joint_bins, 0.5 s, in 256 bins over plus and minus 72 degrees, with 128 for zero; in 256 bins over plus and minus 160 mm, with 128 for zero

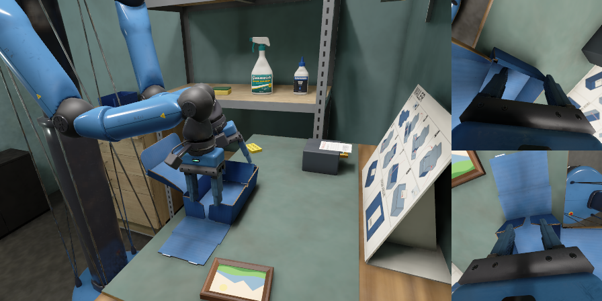R joints -16 22 81 -1 -102 -83, 554 -85 963, 2 0 -100, -99 -15 -2, 52. L joints -21 7 98 -17 -90 -40, 525 114 958, 34 19 -92, 79 48 38, 75. Torso joints 808. Base. Camera 899 -533 1320, -49 78 -39, 86 51 -5

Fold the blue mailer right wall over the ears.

128 128 127 128 128 128 142 132 123 130 136 137 105 202 128 128 128 128
